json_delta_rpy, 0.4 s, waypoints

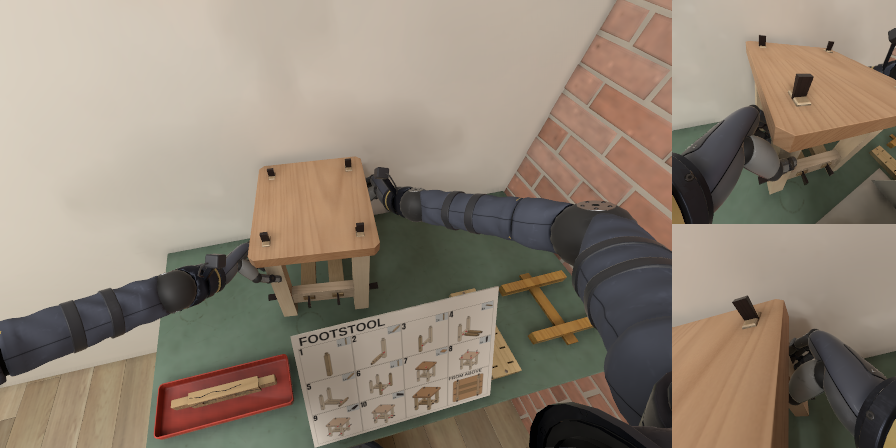R 702 -175 215, 29 70 -66, 92 -39 -1, 32, tips 15 24 124, 20 70 125, 3 72 125, -13 70 121, -28 68 109. L 518 41 219, -10 -75 -66, -99 12 0, 30, tips 14 -24 124, 20 -69 126, 3 -69 125, -13 -68 121, -27 -65 109. Base. Head -11 51. Camera 130 -16 835, 62 -13 -78, -20 -98 0

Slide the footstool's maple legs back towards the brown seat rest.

{"right": {"position": {"x": -2.4, "y": -0.1, "z": 5.2}, "rotation": {"roll": 0.1, "pitch": -0.2, "yaw": -0.4}, "grip": 0.18, "thumb": {"thumb_x": 7.6, "thumb_y": 33.0, "thumb_z": -12.0}, "index": {"index_x": 0.3, "index_y": -20.0, "index_z": -6.2}, "middle": {"middle_x": 0.6, "middle_y": -11.0, "middle_z": -4.0}, "ring": {"ring_x": 1.5, "ring_y": -5.1, "ring_z": -1.2}, "little": {"little_x": 0.1, "little_y": -0.2, "little_z": 0.0}}, "left": {"position": {"x": -2.4, "y": 1.2, "z": 4.5}, "rotation": {"roll": -0.1, "pitch": -0.2, "yaw": 0.0}, "grip": 0.16, "thumb": {"thumb_x": 6.1, "thumb_y": -34.1, "thumb_z": -13.0}, "index": {"index_x": 0.0, "index_y": 20.4, "index_z": -6.3}, "middle": {"middle_x": 0.9, "middle_y": 11.2, "middle_z": -4.6}, "ring": {"ring_x": 0.2, "ring_y": 3.4, "ring_z": -0.9}, "little": {"little_x": 0.0, "little_y": -0.3, "little_z": 0.0}}, "base": {"forward": 0.0, "left": 0.0, "turn_left": -1.5}, "head": {"pan": 0.1, "tilt": 0.0}}
